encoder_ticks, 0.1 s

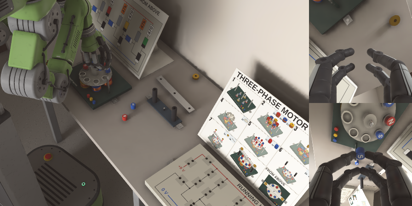R joints -25 -47 72 90 85 165 113, 340 -158 925, 5 -30 -95, 99 14 1, 14, tips 19 -15 147, 18 15 147, -18 5 143, -18 -7 143. L joints -12 -26 62 77 120 148 82, 422 126 890, 0 -1 -100, -65 76 -1, 24, tips 18 20 147, 18 -20 146, -18 -20 146, -18 20 146. Torso joints 735. Base. Camera -427 -1011 2005, 52 40 -75, 62 -79 0
1764,1512,2864,3076,3020,3923,3335,14,19,-15,147,18,15,147,-18,5,143,-18,-7,143,1915,1747,2756,2927,3412,3735,2979,24,18,20,147,18,-20,146,-18,-20,146,-18,20,146,735,0,0,2048

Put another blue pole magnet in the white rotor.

1725,1531,2785,3122,3042,3911,3386,0,19,-2,141,18,-3,139,-18,-4,139,-18,2,140,1915,1748,2756,2927,3413,3734,2979,24,18,21,146,18,-20,146,-18,-20,146,-18,19,146,735,0,0,2048
